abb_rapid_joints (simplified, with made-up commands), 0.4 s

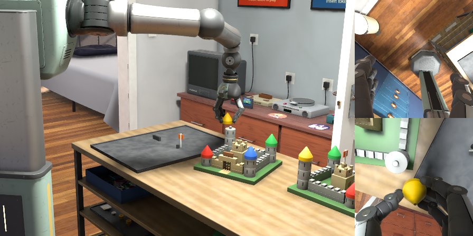R joints 74 81 -89 72 -76 3 7, 414 -650 137, 0 2 -100, 27 96 2, 36, tips 0 -26 144, 23 19 146, 0 28 147, -23 12 144. L joints 143 38 -130 107 -76 36 -120, 499 252 424, 0 0 -100, 0 -100 0, 126, tips 0 76 145, 23 -74 147, 0 -74 147, -23 -74 147. Torso joints 856. Base. Camera -1348 -641 613, 96 10 -26, 11 -99 1
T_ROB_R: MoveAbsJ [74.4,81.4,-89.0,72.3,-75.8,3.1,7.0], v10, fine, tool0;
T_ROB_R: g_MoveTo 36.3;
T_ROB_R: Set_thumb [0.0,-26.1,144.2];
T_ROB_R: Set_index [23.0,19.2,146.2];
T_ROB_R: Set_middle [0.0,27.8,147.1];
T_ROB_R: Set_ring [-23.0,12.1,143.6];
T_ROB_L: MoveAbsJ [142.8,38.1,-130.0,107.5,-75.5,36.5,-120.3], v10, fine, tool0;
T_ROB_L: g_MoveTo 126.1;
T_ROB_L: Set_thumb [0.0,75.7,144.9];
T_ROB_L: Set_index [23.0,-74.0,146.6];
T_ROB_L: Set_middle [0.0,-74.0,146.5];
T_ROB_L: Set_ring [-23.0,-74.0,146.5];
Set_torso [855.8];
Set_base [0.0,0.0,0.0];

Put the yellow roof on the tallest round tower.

T_ROB_R: MoveAbsJ [73.6,90.0,-88.0,79.8,-76.5,3.5,4.0], v150, fine, tool0;
T_ROB_R: g_MoveTo 21.0;
T_ROB_R: Set_thumb [0.0,-10.9,139.2];
T_ROB_R: Set_index [23.0,11.1,143.3];
T_ROB_R: Set_middle [0.0,9.8,142.2];
T_ROB_R: Set_ring [-23.0,13.5,144.5];
T_ROB_L: MoveAbsJ [142.7,37.9,-130.1,107.3,-75.5,36.5,-120.4], v10, fine, tool0;
Set_base [0.1,0.1,0.0];
